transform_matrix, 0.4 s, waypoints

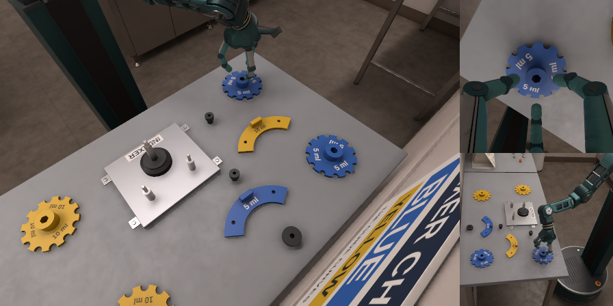R 537 187 72, 0 0 -100, 6 -100 0, 58, tips 0 -37 153, 32 19 152, -32 19 152. Base. Camera 910 -304 575, -35 39 -85, 78 63 -3
matrix: 0.998 0.056 -0.002 0.537 0.056 -0.998 0.004 0.187 -0.002 -0.004 -1.000 0.072; gripper: 0.058; thumb: 0.000 -0.037 0.153; index: 0.032 0.019 0.152; middle: -0.032 0.019 0.152
base: 0.000 0.000 0.000

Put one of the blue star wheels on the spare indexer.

matrix: 0.998 0.056 0.002 0.538 0.056 -0.998 -0.004 0.188 0.002 0.004 -1.000 0.027; thumb: 0.000 -0.038 0.153; index: 0.033 0.019 0.153; middle: -0.032 0.019 0.153
